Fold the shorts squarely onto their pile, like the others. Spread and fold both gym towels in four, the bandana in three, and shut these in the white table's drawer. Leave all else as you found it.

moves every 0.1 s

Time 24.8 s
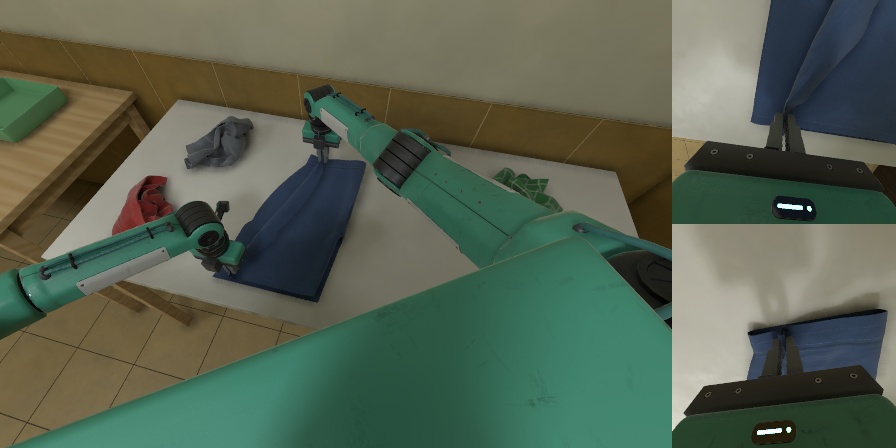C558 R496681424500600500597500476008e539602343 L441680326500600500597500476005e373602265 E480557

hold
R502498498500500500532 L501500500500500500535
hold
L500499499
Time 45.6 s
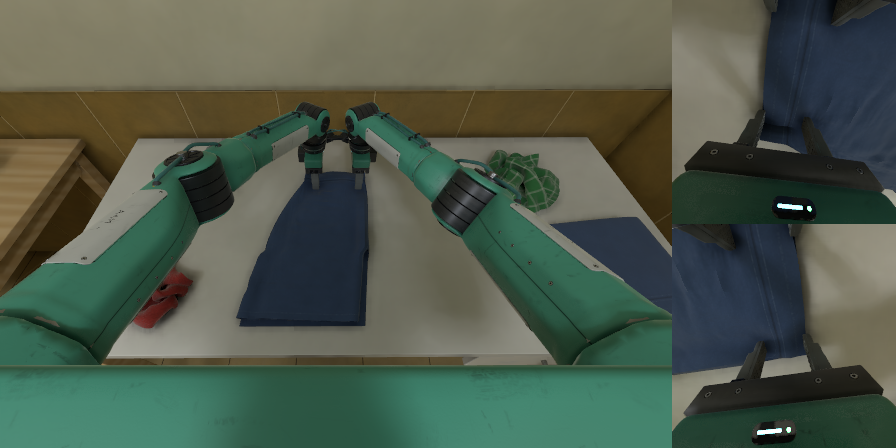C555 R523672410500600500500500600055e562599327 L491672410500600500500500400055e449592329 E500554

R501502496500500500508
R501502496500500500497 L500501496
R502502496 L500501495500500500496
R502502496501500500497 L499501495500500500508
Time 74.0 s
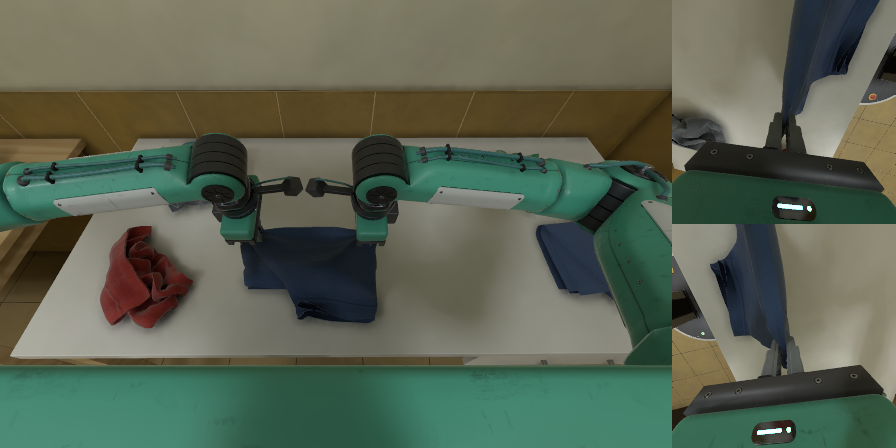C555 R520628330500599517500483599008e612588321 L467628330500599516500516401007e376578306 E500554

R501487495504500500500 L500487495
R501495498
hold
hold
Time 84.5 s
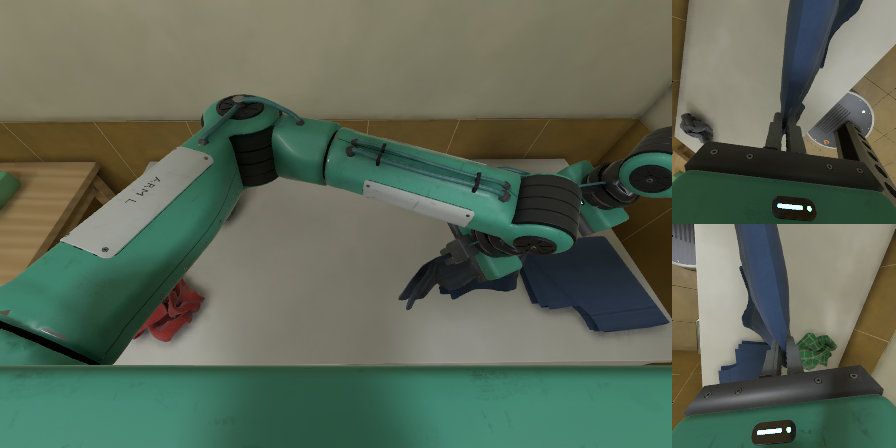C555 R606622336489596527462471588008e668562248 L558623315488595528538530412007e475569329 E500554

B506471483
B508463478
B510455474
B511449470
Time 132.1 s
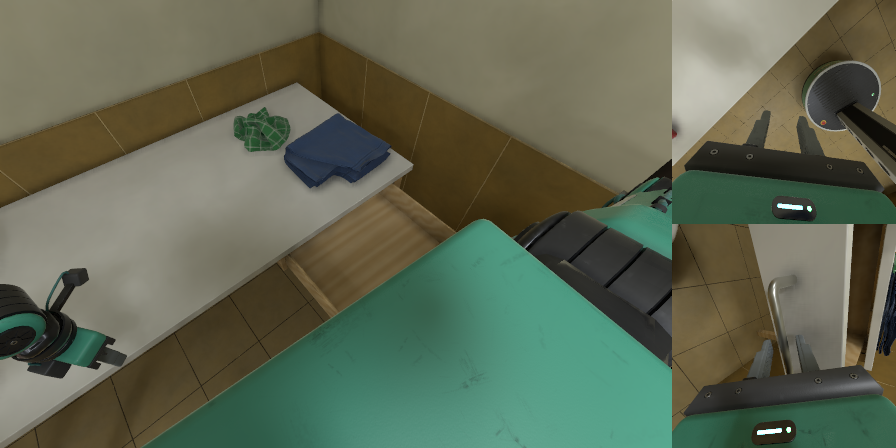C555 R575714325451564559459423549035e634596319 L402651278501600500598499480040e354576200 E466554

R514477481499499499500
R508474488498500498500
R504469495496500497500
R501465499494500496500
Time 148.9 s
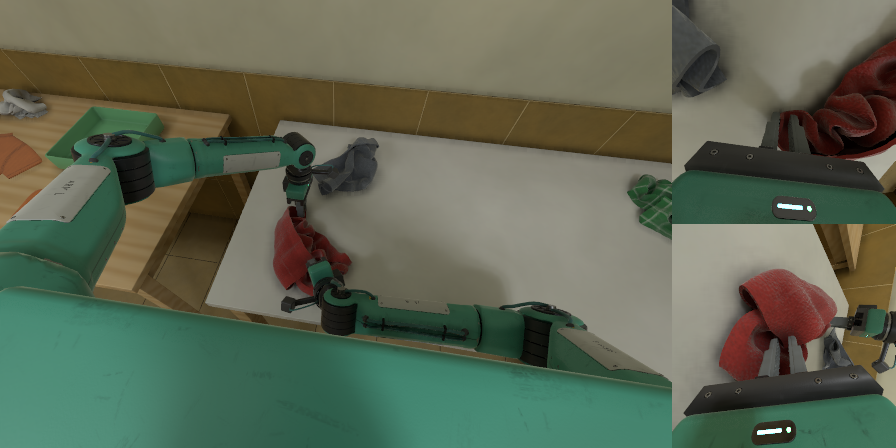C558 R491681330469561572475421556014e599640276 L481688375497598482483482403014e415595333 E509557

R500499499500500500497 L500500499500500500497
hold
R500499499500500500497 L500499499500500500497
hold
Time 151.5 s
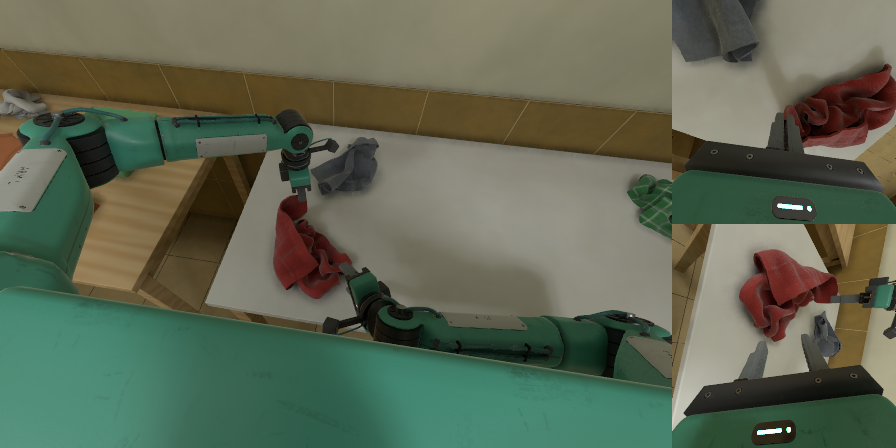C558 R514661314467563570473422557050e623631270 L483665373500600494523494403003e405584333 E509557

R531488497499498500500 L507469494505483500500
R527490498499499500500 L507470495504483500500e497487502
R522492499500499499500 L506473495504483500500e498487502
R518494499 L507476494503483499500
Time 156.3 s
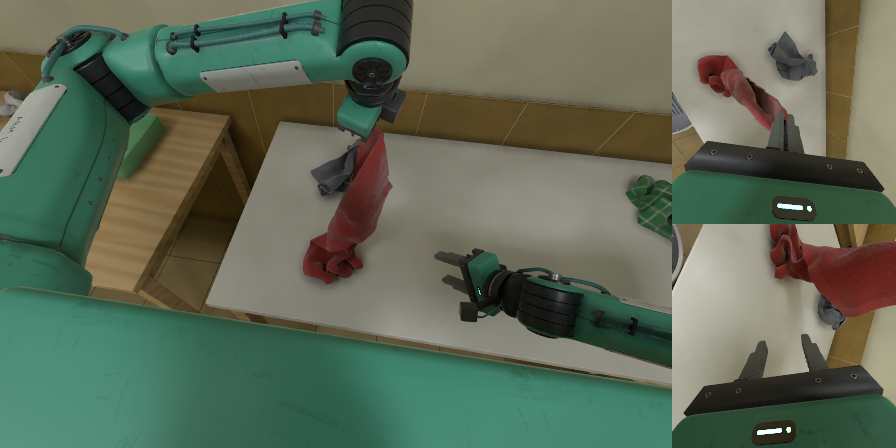C558 R563652316461570560462428558050e663584243 L520591353507590543547459578003e426562343 E509557

hold
R499498500 L498498499
R499495500e500496501 L498495499e500497500
R499489499e500490500 L499489499e500491500
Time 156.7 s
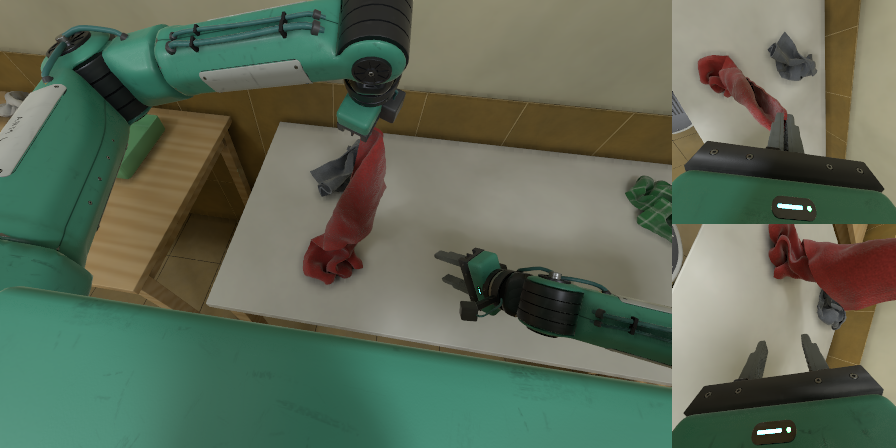C558 R563652316461570560462428558050e663585243 L520591353507590543547459578003e426563343 E509557

R499483498e500483501 L499483499e500484500
R499478498e500479501 L499478499e500479500
R499473499e500477501 L498473499e500477500
R499473500e501476501 L498472499e501477500
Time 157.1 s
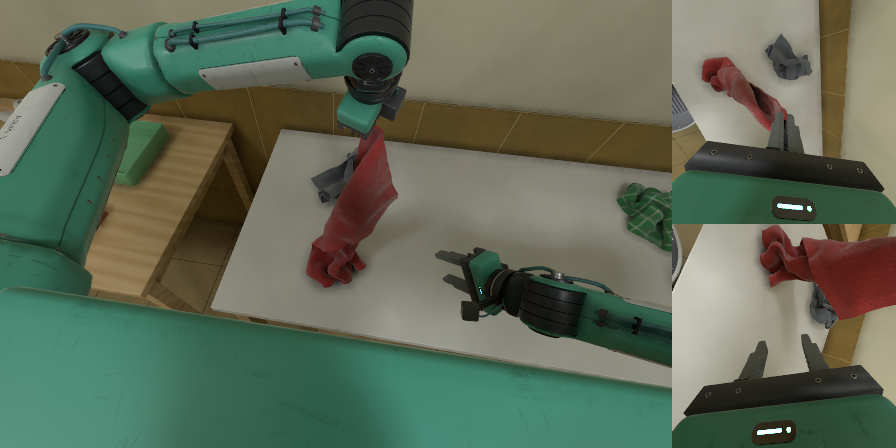C558 R563650316461570560462428558050e664585242 L520589353507590543547459578003e426563343 E509557

R499475500e500477501 L499474499e501477500
R498477499e500478501 L499477499e501478500
R498477499e500478501 L499478498e500479500
R499478499e500478501 L498478498e500479500
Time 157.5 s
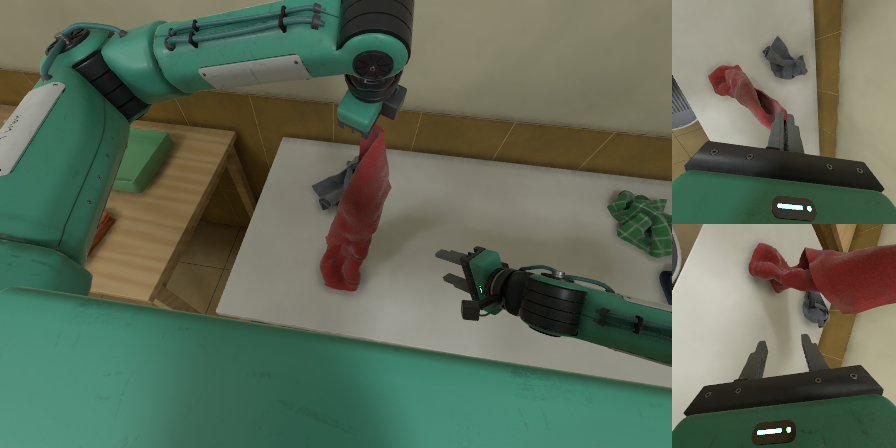C558 R563650316461570560462428558050e664585242 L520589353507590543547459578003e427563343 E509557

R499478499e500478501 L498477499e500478500
R499477499e500478501 L498476499e500478500
R498478499e500478501 L499477499e500479500
R498477499e500478501 L499477499e500479500
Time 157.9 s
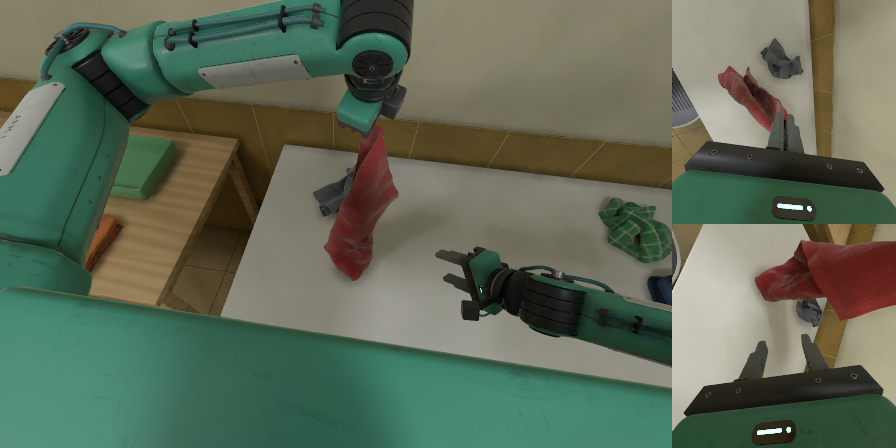C558 R563650316461570560462428558050e664585242 L520589353507590543547459578003e426562343 E509557

R499479499e500479501 L499479499e500479500
R499483499e499481502 L498483498e499481500
R499490499e499487502 L498489498e499488500
hold
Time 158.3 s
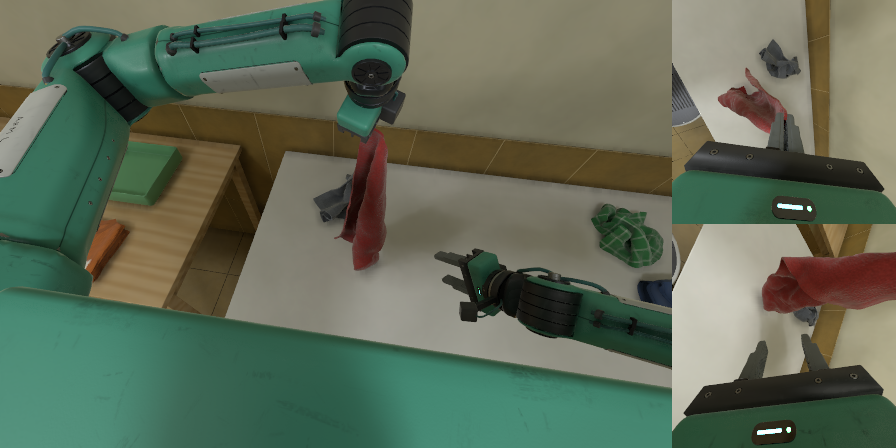C558 R563652316461570560462428558050e663585243 L520591353507590543547459578003e426562343 E509557

hold
R499498499
hold
hold
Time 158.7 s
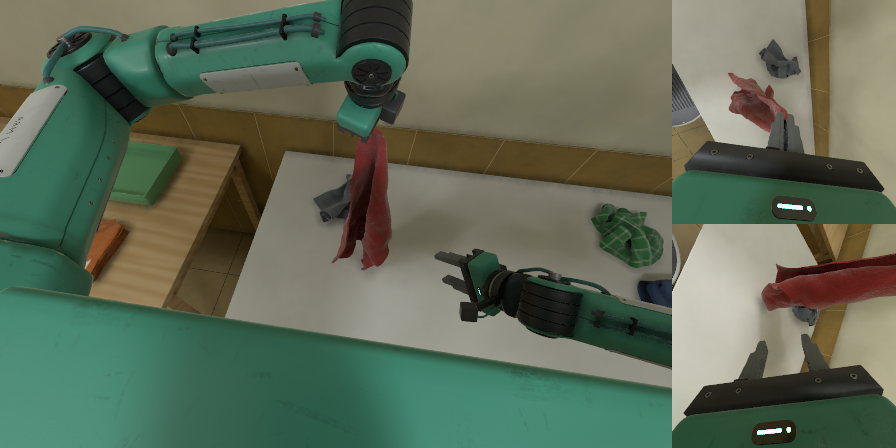C558 R563652316461570560462428558050e663585242 L520591353507590543547459578003e426562343 E509557

hold
hold
hold
hold
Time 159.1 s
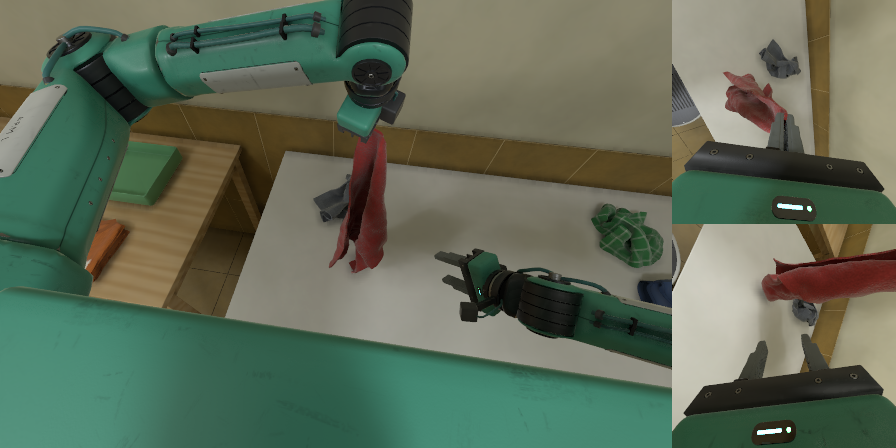C558 R563652316461570560462428558050e663585242 L520591353507590543547459578003e426562343 E509557

hold
hold
hold
hold
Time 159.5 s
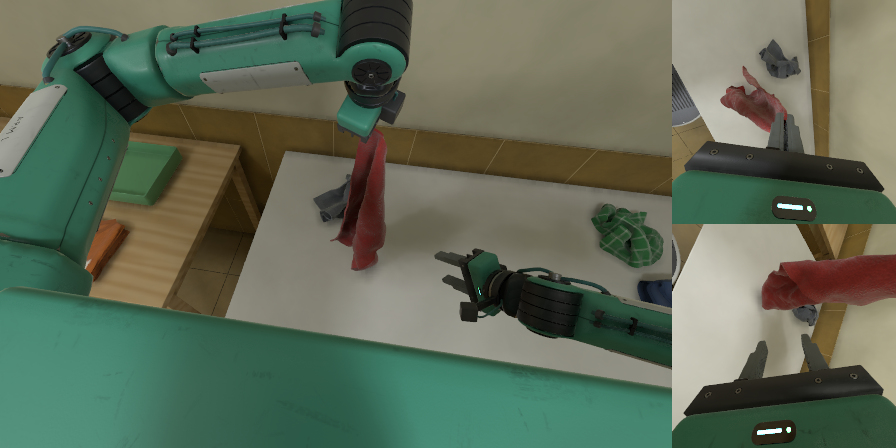C558 R563652316461570560462428558050e663585242 L520591353507590543547459578003e426562343 E509557

hold
hold
hold
hold
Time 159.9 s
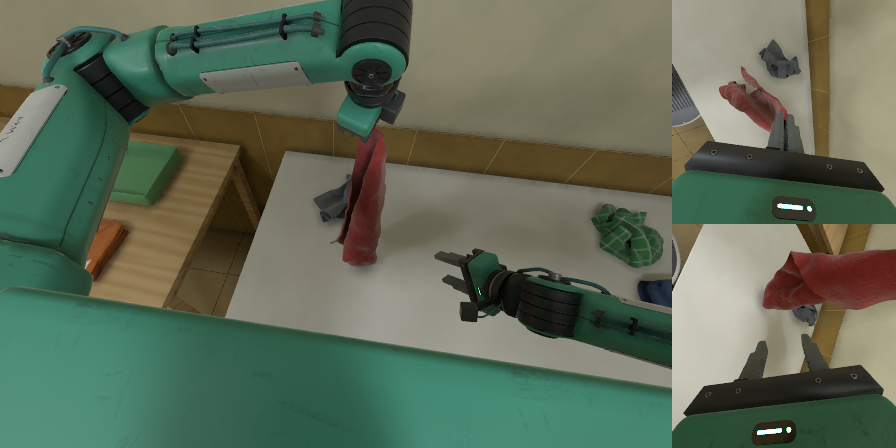C558 R563652316461570560462428558050e663585242 L520591353507590543547459578003e426562343 E509557

hold
hold
hold
hold
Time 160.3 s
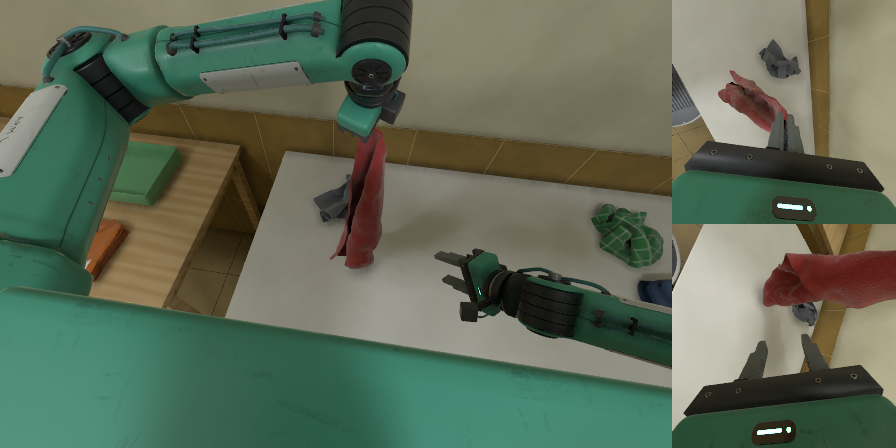C558 R563652316461570560462428558050e663585242 L520591353507590543547459578003e426562343 E509557

hold
hold
hold
hold
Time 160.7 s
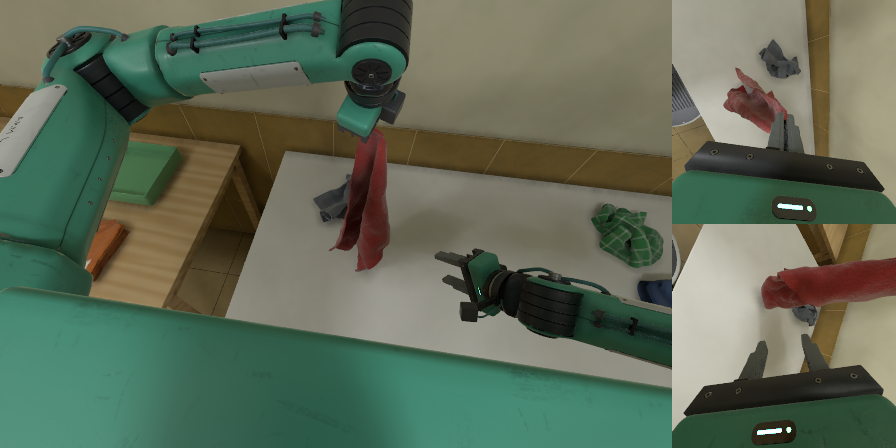C558 R563652316461570560462428558050e663585242 L520591353507590543547459578003e426562343 E509557

hold
hold
hold
hold
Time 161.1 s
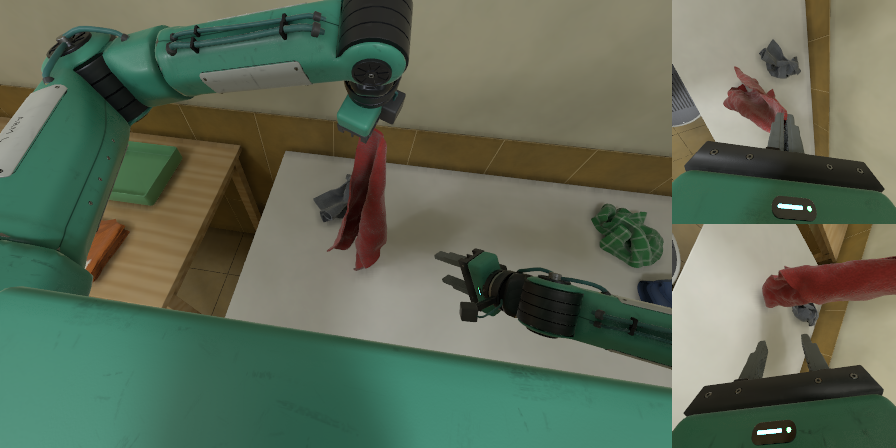C558 R563652316461570560462428558050e663585242 L520591353507590543547459578003e426562343 E509557

hold
hold
hold
hold
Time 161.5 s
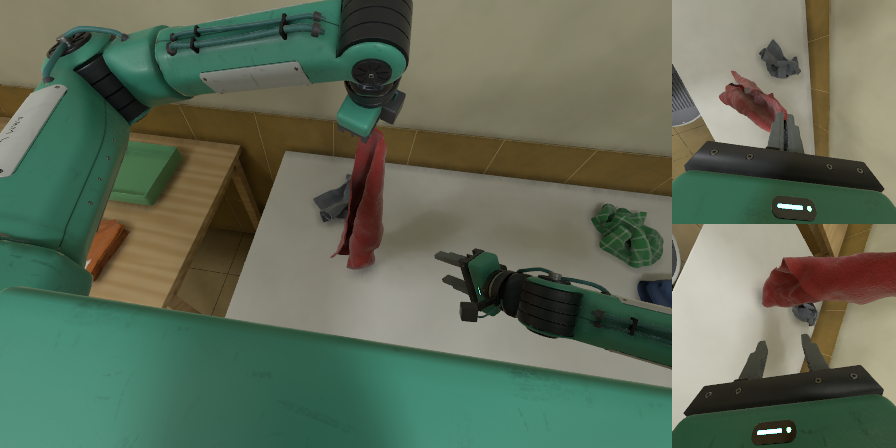C558 R563652316461570560462428558050e663585242 L520591353507590543547459578003e426562343 E509557

hold
hold
hold
hold
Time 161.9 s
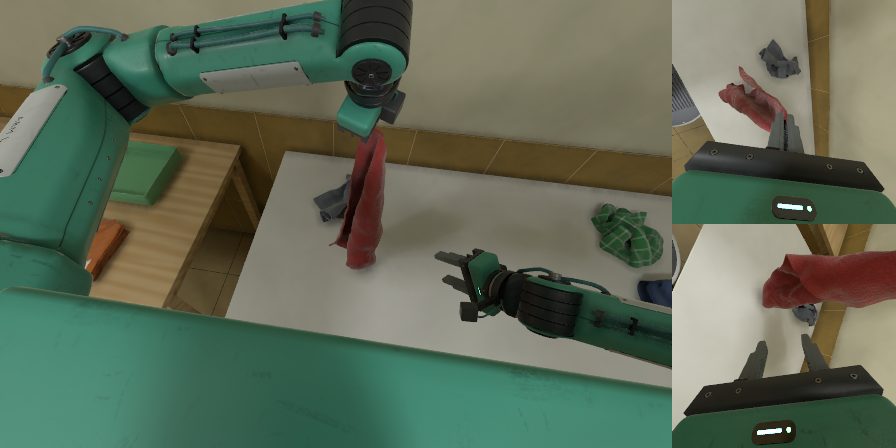C558 R563652316461570560462428558050e663585242 L520591353507590543547459578003e426562343 E509557

hold
hold
hold
hold
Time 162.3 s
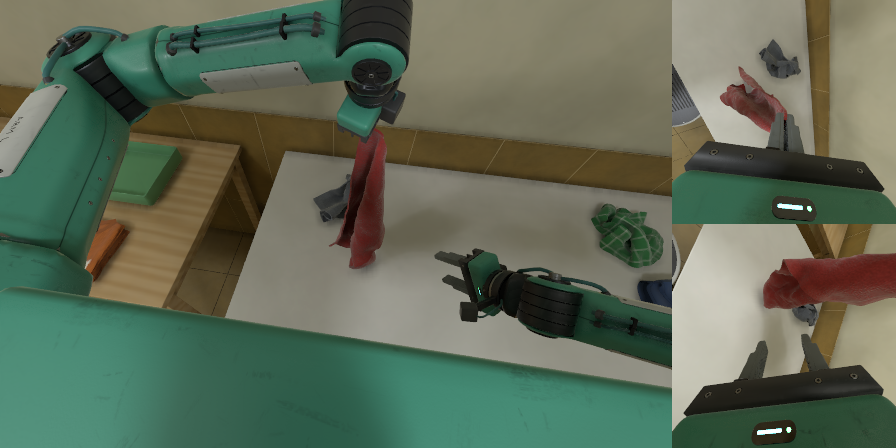C558 R563652316461570560462428558050e663585242 L520591353507590543547459578003e426562343 E509557

hold
hold
hold
hold
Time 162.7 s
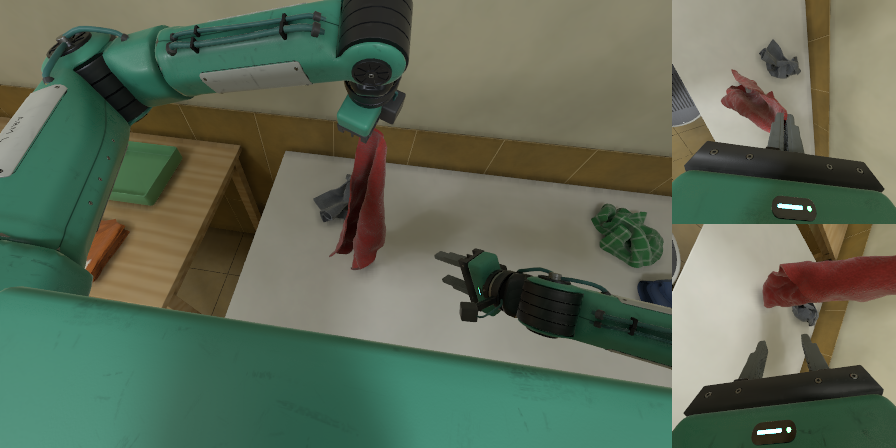C558 R563652316461570560462428558050e663585242 L520591353507590543547459578003e426562343 E509557

hold
hold
hold
hold
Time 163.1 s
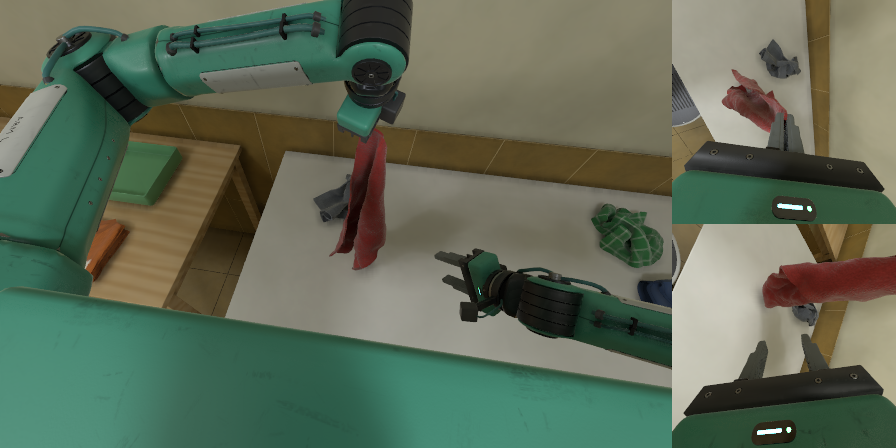C558 R563652316461570560462428558050e663585242 L520591353507590543547459578003e426562343 E509557

hold
hold
hold
hold
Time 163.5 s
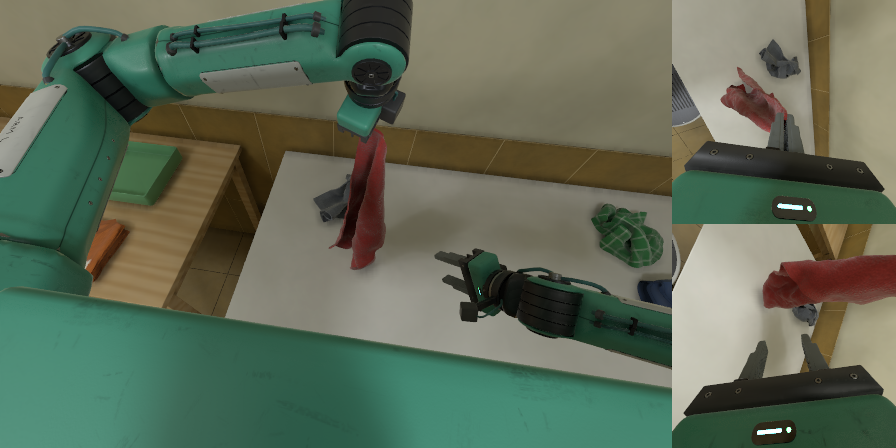C558 R563652316461570560462428558050e663585242 L520591353507590543547459578003e426562343 E509557

hold
hold
hold
hold
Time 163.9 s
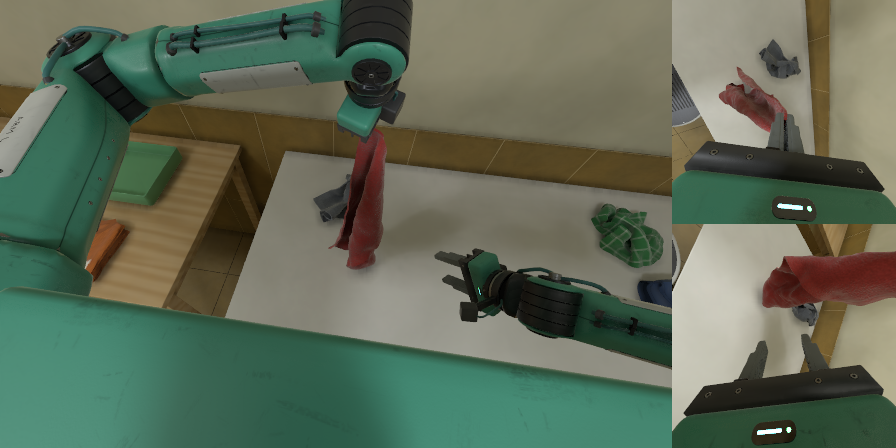C558 R563652316461570560462428558050e663585242 L520591353507590543547459578003e426562343 E509557

hold
hold
hold
hold
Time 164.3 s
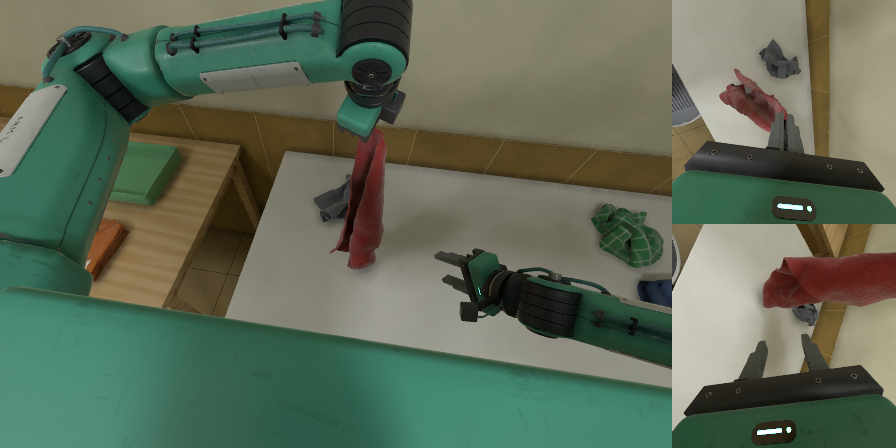C558 R563652316461570560462428558050e663585242 L520591353507590543547459578003e426562343 E509557

hold
hold
hold
hold
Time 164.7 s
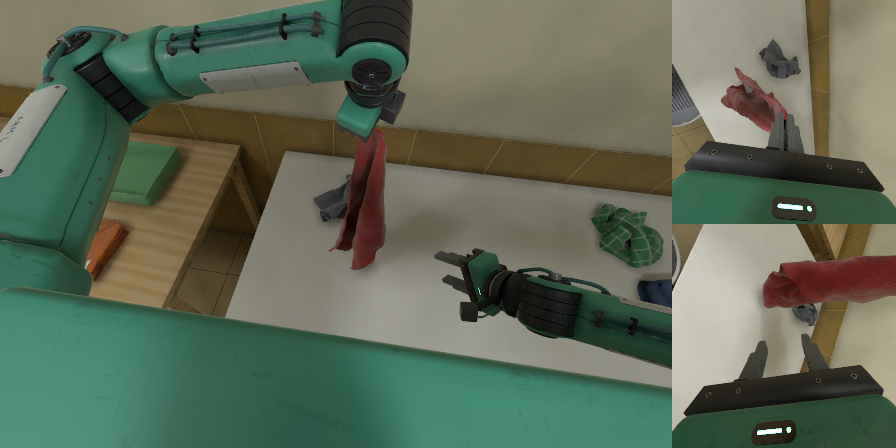C558 R563652316461570560462428558050e663585242 L520591353507590543547459578003e426562343 E509557

hold
hold
hold
hold
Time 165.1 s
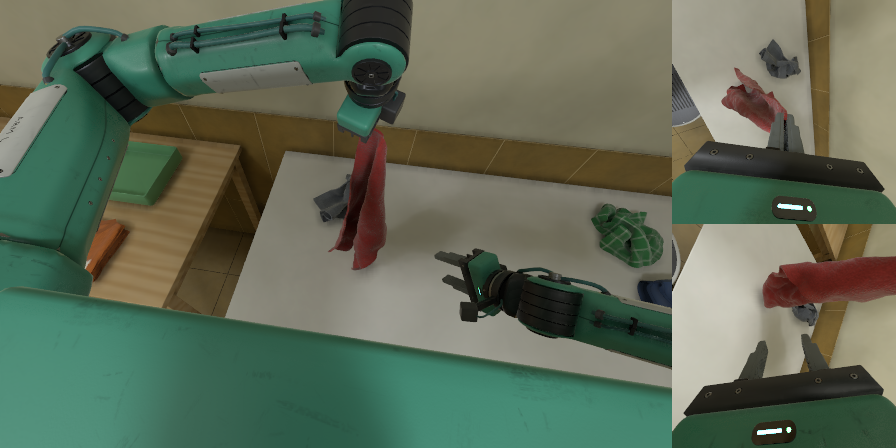C558 R563652316461570560462428558050e663585242 L520591353507590543547459578003e426562343 E509557

hold
hold
hold
hold
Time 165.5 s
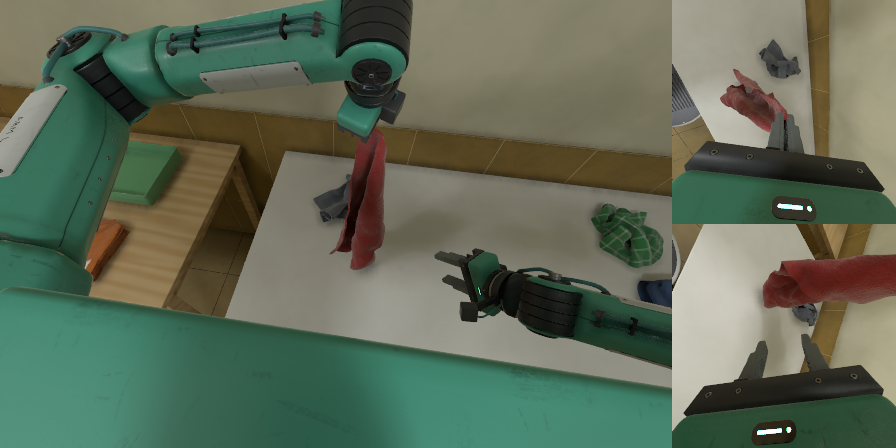C558 R563652316461570560462428558050e663585242 L520591353507590543547459578003e426562343 E509557

hold
hold
hold
hold
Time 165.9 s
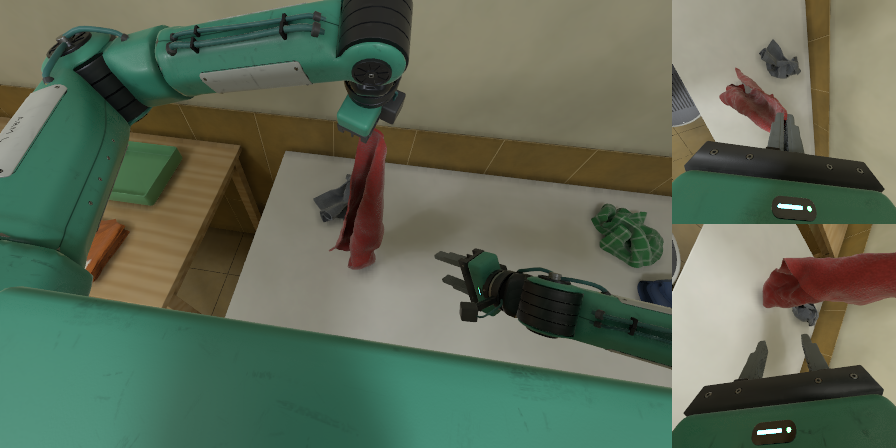C558 R563652316461570560462428558050e663585242 L520591353507590543547459578003e426562343 E509557

hold
hold
hold
hold
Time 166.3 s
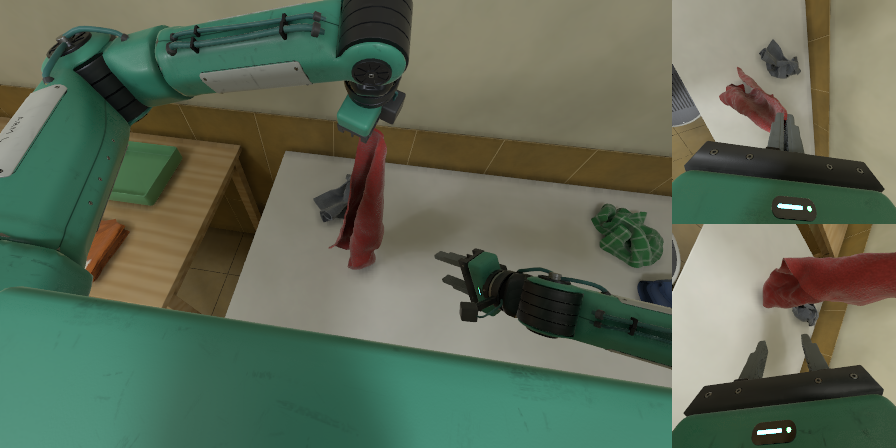C558 R563652316461570560462428558050e663585242 L520591353507590543547459578003e426562343 E509557

R498499499 L498499499500501500500
R498499500500500501500 L498499499500502500500
R497498500499500502500 L498499499500503500500
R497498501497501502500 L498499499500504500500
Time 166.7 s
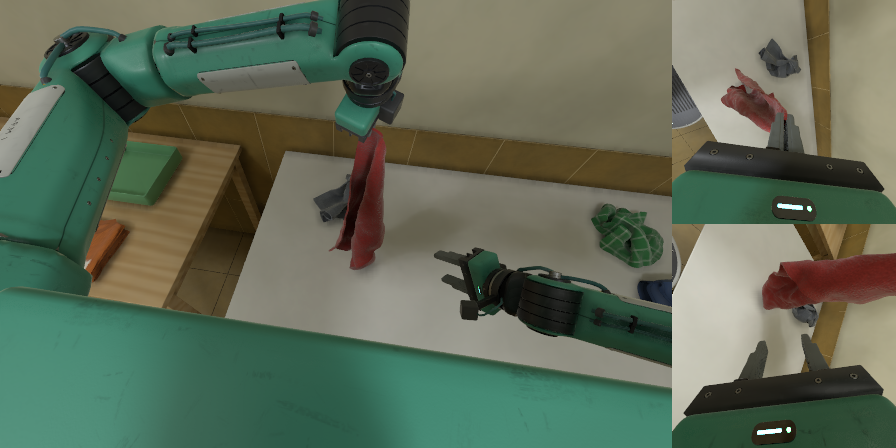C558 R563652316459570559463428559050e663584243 L520591353508590543550459576003e425562343 E509557

R496497502496501503500 L498499499500506499500
R496497503496502504500 L498499500500508499500
R495497504495502505500 L497499500500510500500
R495497504494502505500 L497499499500511500500
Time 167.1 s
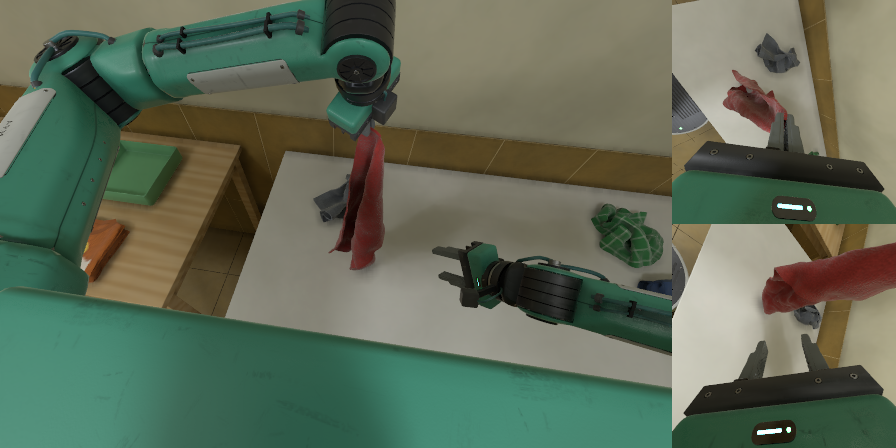C558 R562651318456571555470431566050e663584245 L519591353514590541560459569003e422563342 E509557

R495496505494502506500 L498499499500512500500
R494495505494503506500 L498499500500513500500
R494495505494503506500 L497499500500513500500
R494496505494502506500 L497499500500512500500
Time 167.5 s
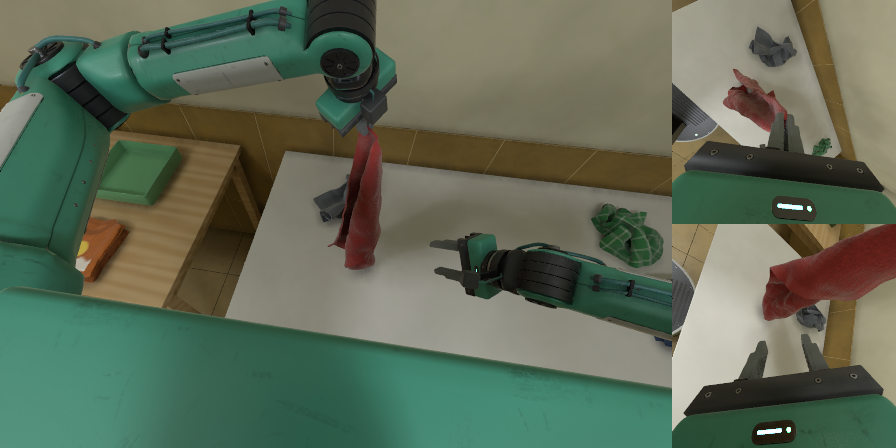C558 R560649321452572550479435573050e663583248 L519591354522590538572459556003e418564341 E509557

R495496505493502506500 L497499499500512500500
R495496505493503506500 L498499499500513500500
R494496504494503506500 L498499500500513499500
R494496504494502506500 L497499500500513499500
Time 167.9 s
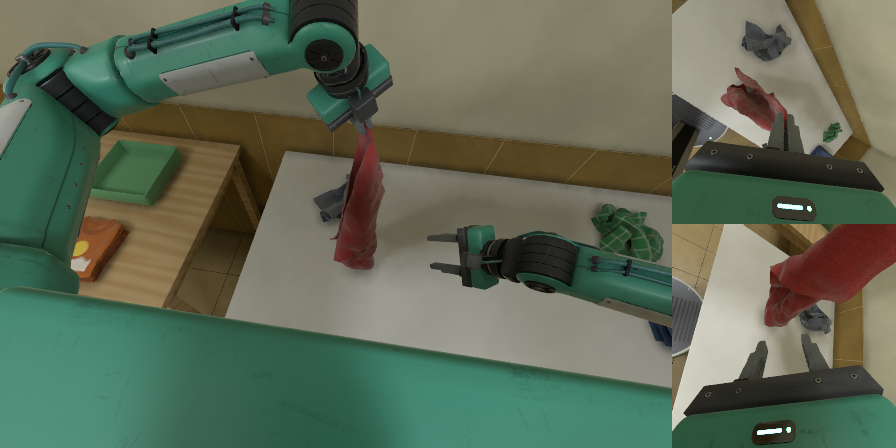C558 R558648323447572545488441580050e662582251 L519591354529590532581459542003e413566340 E509557

R494495505494502506500 L497499499500513500500e492499497
R494495506494503506500 L497499499500512500500
R495496505493503507500 L498498499500512500500
R495495505493502507500 L498499500500513500500
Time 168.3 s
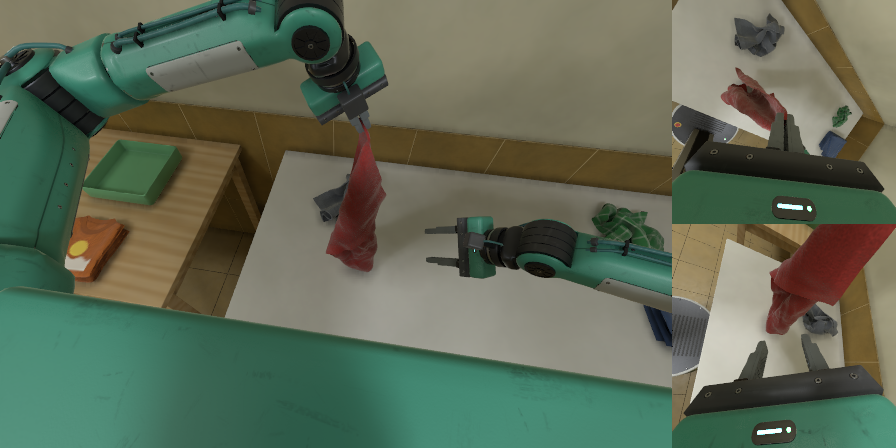C558 R556646326441571539497449586050e662581254 L518590354535590526587459525003e410565338 E509557

R495495505494502506500 L498499500500513500500
R494495505494502506500 L497499500500512500500
R494495504494502506500 L497499499500512500500
R494496505493503506500 L498499499500513500500
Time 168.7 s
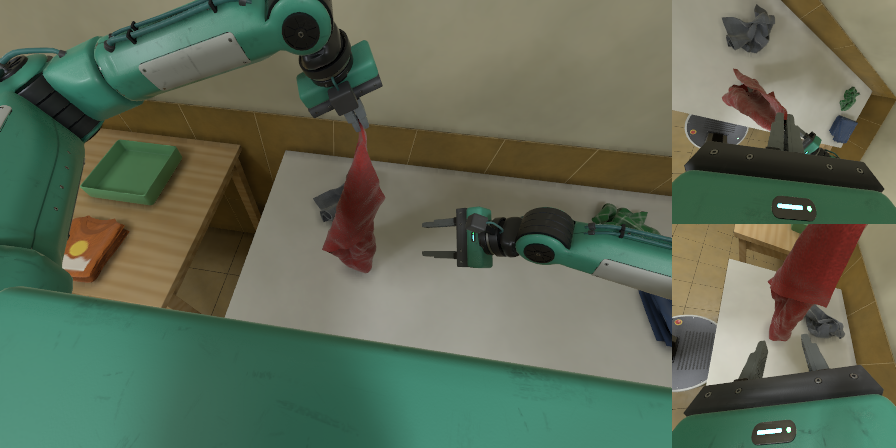C558 R554644329436568535504458591050e661580257 L518590355539590519591459508003e407567337 E509557

R494496505493503506500 L498499499500513500500
R495495505494503506500e497497509 L497499500500513500500
R495495505494502506500 L498499500500513500500
R494495505494502506500 L498499499501512500500
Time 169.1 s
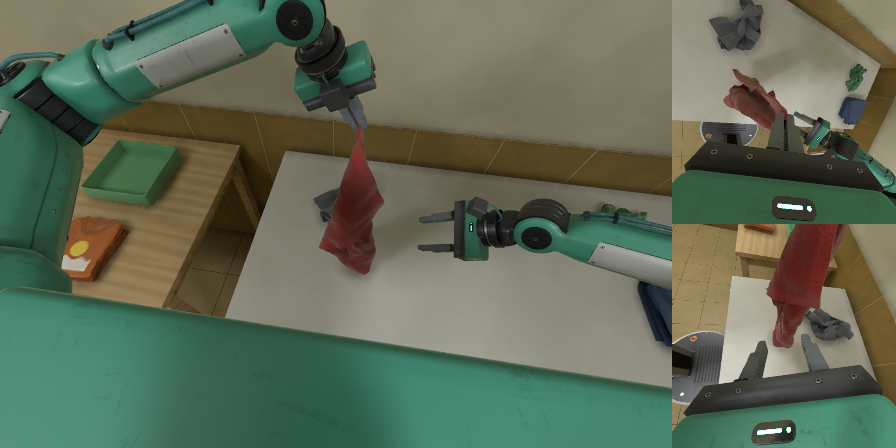C558 R552643332431566531511468594050e660579260 L517591355542590511591459490003e406568336 E509557

R494495505494503506500 L498499499501512500500
R495495505494503506500 L498499500500513500500
R495495505493502506500 L498499500500513500500
R494495505493502507500 L498499499500512500500
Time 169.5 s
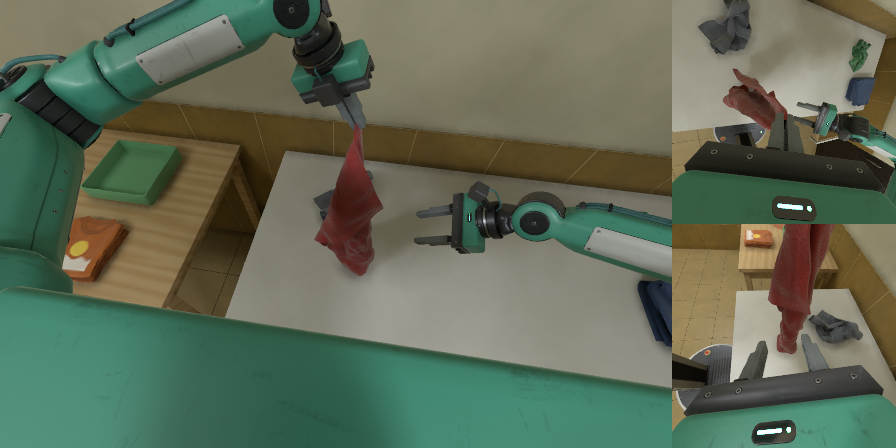C558 R550641334426562527518479596050e659580262 L517591356544590503587459473003e405569336 E509557

R494495505494503507500 L498499499500512500500
R495495505494503506500 L498499499500513500500
R496495505494502506500 L497499499500512500500
R495495505494502506500 L497499500500511500500
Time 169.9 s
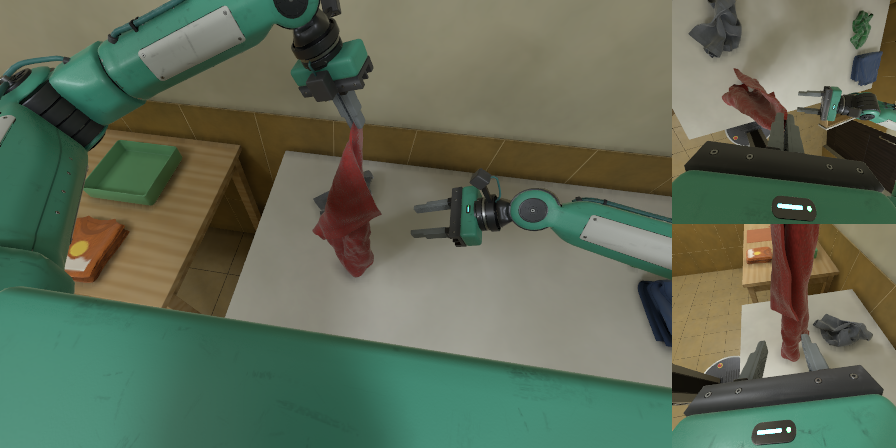C558 R548639337421557524523491597050e658583263 L516591356544590495581459458003e406570336 E509557

R495496503495502505500 L498499500500510500500
R496496503496502504500 L499499499500509500500
R497497502497501503500 L498499499500507500500
R498497501497501502500 L498499499500505500500
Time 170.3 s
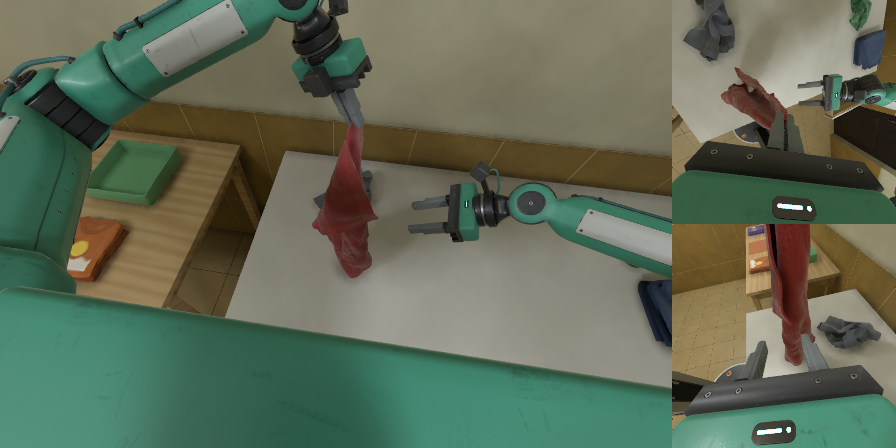C558 R547638339419553523525498597050e657585264 L516591356543590490575458448003e407571336 E509557

R498497501 L499499499500504500500
hold
R499499499500500501500
hold
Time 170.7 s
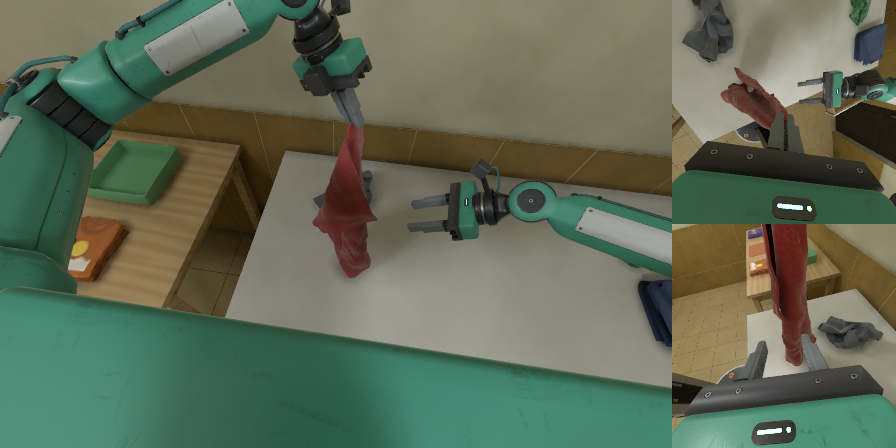C558 R547637339418553522526500597050e657585264 L516591356542590488574458447003e408571337 E509557

hold
hold
hold
hold
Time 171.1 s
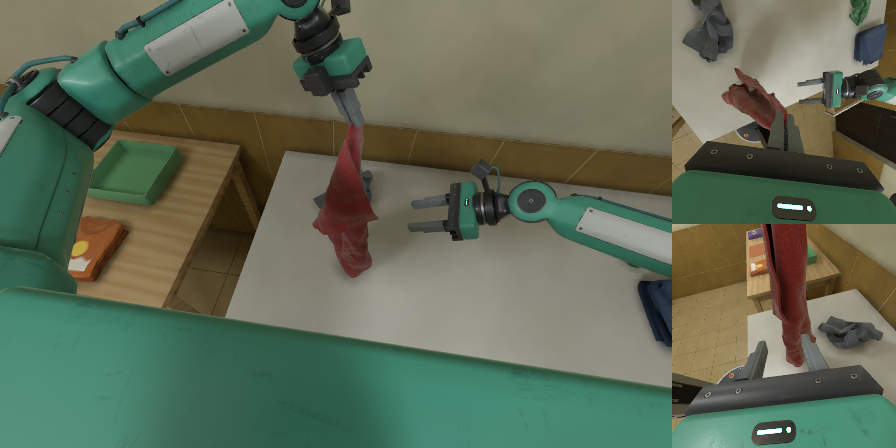C558 R547637339418553522526500597050e657585264 L516591356542590488574458447003e408571337 E509557

hold
hold
hold
hold
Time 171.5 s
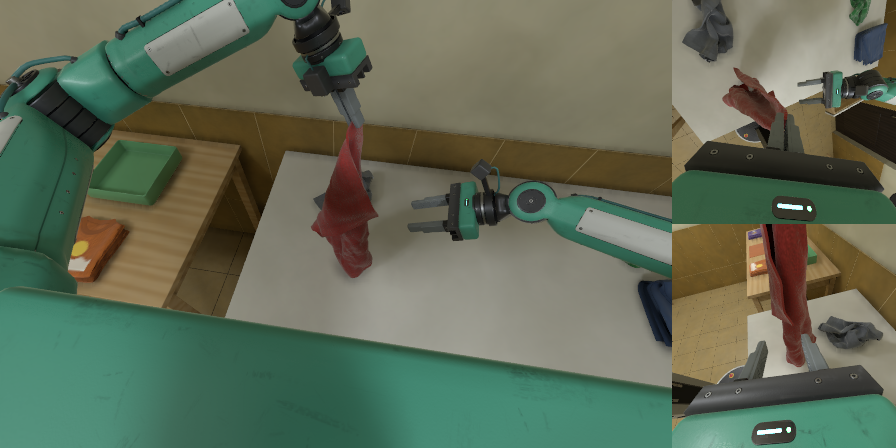C558 R547637339418553522526500597050e657585264 L516591356542590488574458447003e408571337 E509557

hold
hold
hold
hold
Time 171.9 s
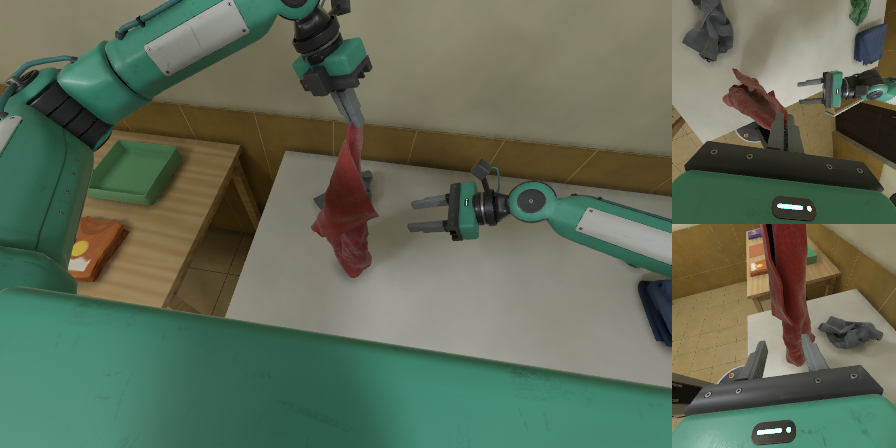C558 R547637339418553522526500597050e657585264 L516591356542590488574458447003e408571337 E509557

hold
hold
hold
hold
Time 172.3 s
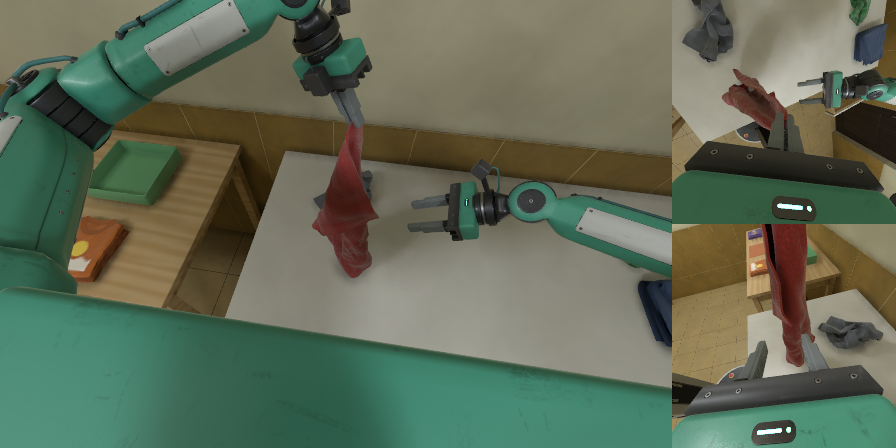C558 R547637339418553522526500597050e657585264 L516591356542590488574458447003e408571337 E509557

hold
hold
hold
hold
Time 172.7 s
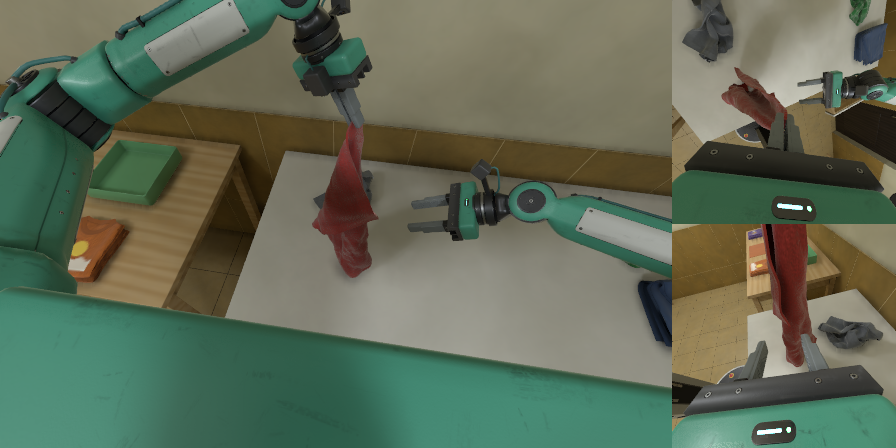C558 R547637339418553522526500597050e657585264 L516591356542590488574458447003e408571337 E509557

hold
hold
R491503501
R484507503
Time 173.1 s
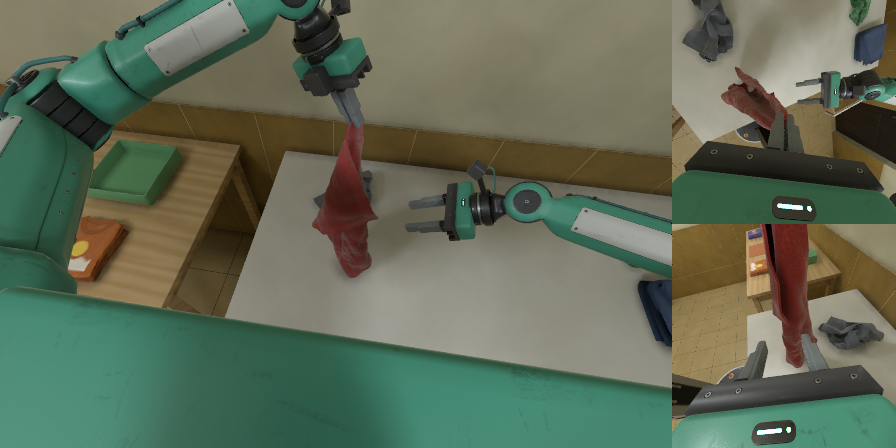C558 R544639340418553522526500597050e656586266 L516591356542590489574459447003e407571337 E509557

R481508504e490504519
R481508505 L498499499e499497500
R482508504
R482508503
